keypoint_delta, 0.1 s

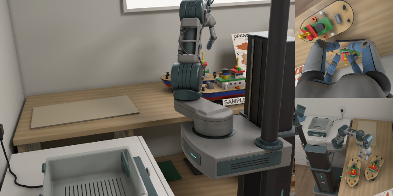R 268 291 1614, 0 100 0, -57 0 82, 40, tips 0 -30 158, 29 0 157, 0 29 158, -29 0 158. Base. Camera 557, -1 32 95, 100 4 0

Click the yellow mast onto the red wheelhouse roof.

done
